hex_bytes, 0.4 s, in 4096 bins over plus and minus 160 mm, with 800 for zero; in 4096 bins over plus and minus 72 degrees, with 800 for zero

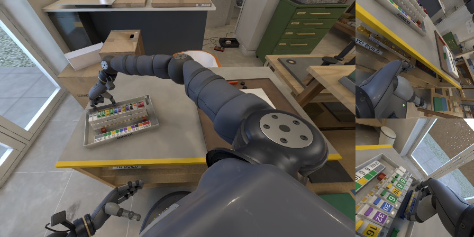R -364 490 449, 0 100 0, -94 0 -35, 44, tips 15 7 124, 15 90 126, 6 43 74, -10 41 66, -21 39 60. L -133 521 55, 98 18 9, 16 -42 -89, 96, tips 15 12 123, 21 -106 124, 4 -106 125, -13 -107 122, -28 -104 102. Base. Head -43 53. Camera 543, 0 80 61, 100 0 0

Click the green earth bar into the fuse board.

8037F86C58008008008F88058138018027B9801800800800800800800800800800800800800800800800000800800800800800800800800800800800800800800800800800800800800
